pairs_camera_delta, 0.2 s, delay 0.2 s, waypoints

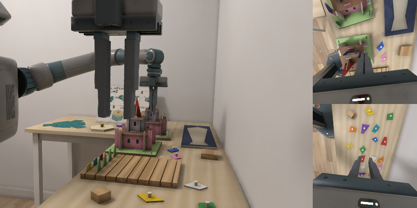R -62 9 374, -3 99 10, 98 5 -21, 30. L -17 35 1139, -3 99 10, 99 5 -15, 2. Base. Camera 340, 3 -99 -11

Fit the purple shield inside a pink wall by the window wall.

R: position x=+0 y=+0 z=+0 | L: position x=+7 y=+28 z=+25 rotation rx=+0.4 ry=+0.0 rz=-0.3 grip=-2 | base forward=+0 left=+0 turn_left=+0.0
